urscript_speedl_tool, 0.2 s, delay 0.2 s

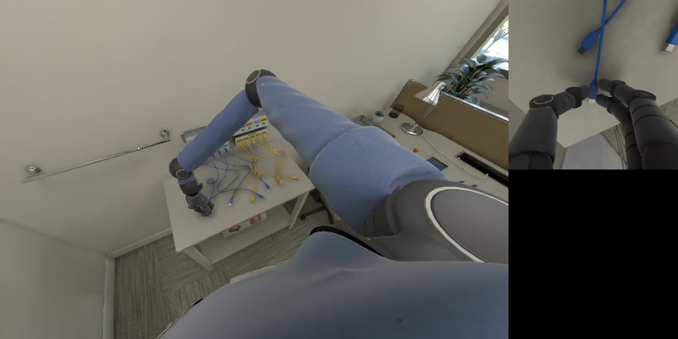R -283 878 408, 0 100 -1, 99 0 -16, 10, tips 0 -16 175, 15 16 177, -15 15 177. Base. Head -27 51. Camera 921, 0 78 63, 100 0 0

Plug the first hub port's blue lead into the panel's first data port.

speedl(in_tool([0.015, -0.007, -0.109, 0.00, 0.00, 0.00]), a=5)
rq_move(255)
set_thumb([0.000, 0.000, 0.000])
set_index([0.000, 0.000, 0.000])
set_middle([0.000, 0.000, 0.000])
set_base([0.000, 0.000, 0.00])
set_head([0.00, 0.00])
